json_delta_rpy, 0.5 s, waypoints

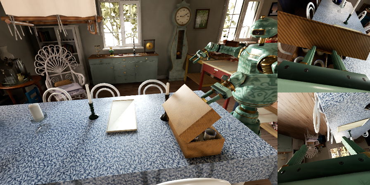R 532 -179 359, 74 20 -64, -27 96 -1, 109. L 465 528 289, 76 35 -55, 43 -90 1, 50. Base. Camera 613 1296 683, 30 -84 -44, -95 -32 -3

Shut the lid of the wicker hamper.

{"right": {"position": {"x": 0.3, "y": 0.0, "z": -0.1}}, "left": {"position": {"x": -16.7, "y": -7.8, "z": -22.7}, "rotation": {"roll": -0.2, "pitch": 0.1, "yaw": 0.0}, "grip": 0.43}, "base": {"forward": 0.0, "left": 0.1, "turn_left": 0.0}}
